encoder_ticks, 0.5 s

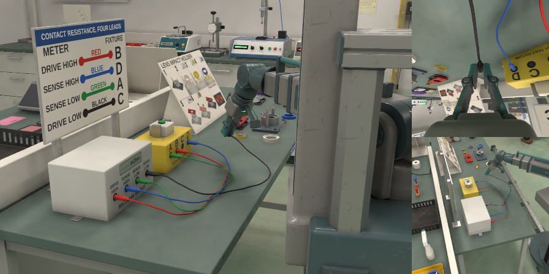R joints -38 92 43 43 3 -61 -7, 565 417 93, 37 36 -86, -70 72 0, 11. Torso joints 603. Base. Camera -887 225 530, 94 17 -30, 18 -98 0
1616,3090,43,43,2087,1357,1965,11,603,0,0,2048

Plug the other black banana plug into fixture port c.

1571,3064,55,55,2267,1316,1600,0,603,0,0,2048
